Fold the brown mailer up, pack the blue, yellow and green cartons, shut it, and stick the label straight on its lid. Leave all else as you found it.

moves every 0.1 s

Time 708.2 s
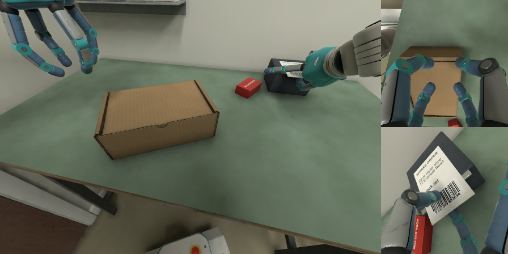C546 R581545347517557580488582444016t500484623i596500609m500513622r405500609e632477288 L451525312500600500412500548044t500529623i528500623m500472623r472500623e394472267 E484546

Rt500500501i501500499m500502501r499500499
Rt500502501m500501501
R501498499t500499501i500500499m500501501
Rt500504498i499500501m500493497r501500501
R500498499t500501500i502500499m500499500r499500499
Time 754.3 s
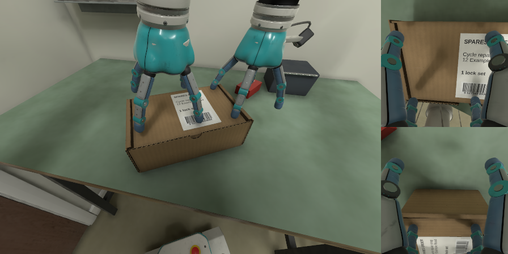C546 R531543318497600503454502411126t500427623i573500623m500572624r427500623e602468312 L490540304488599507546499589126t500573623i573500623m500427623r428500624e441445278 E484546

R504487501 L489473496r499500499
R509478502501500500500m500496501 L482469493500499500500
R517471504501499502500m500502499 L475471489499497498500
R526467506500498503500m500504498 L469476486499495497500
R530465508500498504500m500505498 L463480484498493495500
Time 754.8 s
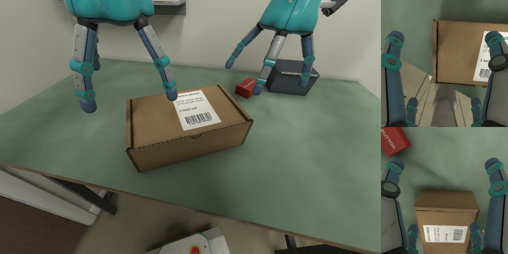C546 R540529321494600504455501411126t500427623i573500623m500570624r427500623e611460308 L477525299491599506541498591126t500573623i573500623m500427623r428500623e427433274 E484546

R530465509500498504500 L459482483497491494500
R524472506500499503500 L458483483497490495500
R517480504500499502500 L461484483497491495500
R509489502 L470487486497493496500e468492479
R503496501 L479491491498496497500
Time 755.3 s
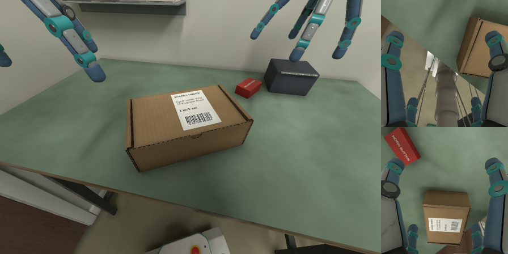C546 R550518324490599504457500410126t500428623i573500623m500572623r427500623e623452298 L457517291500600500526500596126t500573623i573500623m500427623r428500623e403426262 E484546

L489494496499498499500
hold
hold
L501499499
hold
